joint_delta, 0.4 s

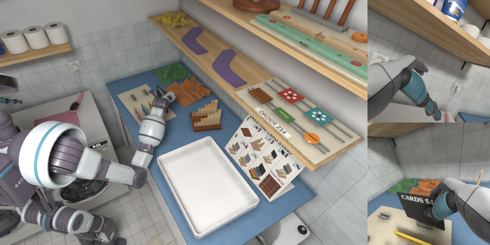R joints 26 14 7 97 16 -61 48, 800 -350 143, 49 45 -74, 74 -66 9, 0, tips 22 50 153, 31 73 155, 4 67 153. L joints -22 32 39 126 46 -26 59, 501 545 292, 83 -42 -37, -54 -75 -37, 119, tips 21 14 152, 30 -130 154, 6 -130 154. Torso joints 569. Base. Camera -379 -734 1201, 67 14 -72, 20 -98 0

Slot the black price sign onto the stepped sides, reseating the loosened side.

R502500500500501498500500t505530486i499485495m503485492 Lt500500500i500500500m500500500 B500500500
